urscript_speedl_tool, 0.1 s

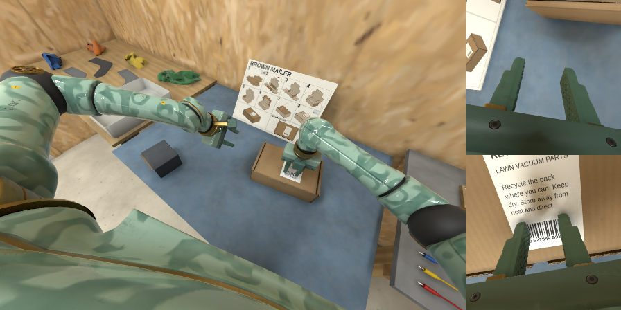R 224 512 303, 0 100 1, 91 1 -40, 32. L 0 423 393, 54 77 34, -34 57 -75, 40. Base. Camera 599, 0 80 60, 100 0 0

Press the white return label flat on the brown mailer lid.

speedl(in_tool([-0.001, 0.005, -0.056, 0.00, 0.00, 0.00]), a=5) # right
rq_move(180) # right
speedl(in_tool([0.000, 0.000, 0.000, 0.00, 0.00, 0.00]), a=5) # left
rq_move(162) # left
set_base([0.000, 0.000, 0.00])
